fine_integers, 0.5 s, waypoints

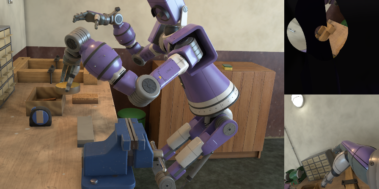R 500 -241 312, 37 86 -35, 89 -22 41, 96, tips 15 -12 123, 21 106 124, 4 106 125, -13 107 122. L 564 235 105, 28 1 -96, -1 100 0, 89, tips 15 10 124, 21 -94 125, 4 -94 125, -13 -88 122. Camera 484 1456 438, -16 -94 -29, -99 16 5
49997,-24066,31178,-15898,-16531,-14966,9600,1493,-1201,12307,2112,10563,12425,394,10631,12533,-1256,10666,12163,56435,23504,10487,-119,28528,89,8911,1525,1019,12361,2108,-9407,12498,385,-9376,12499,-1301,-8777,12167

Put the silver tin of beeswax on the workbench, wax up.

49959,-24047,31217,-15905,-16540,-14969,9600,1492,-1200,12307,2112,10562,12425,393,10631,12533,-1256,10666,12164,50038,26191,4668,-93,28622,32,7403,1509,-1020,12731,2043,-8090,12546,400,-8783,12456,-1278,-8580,12168
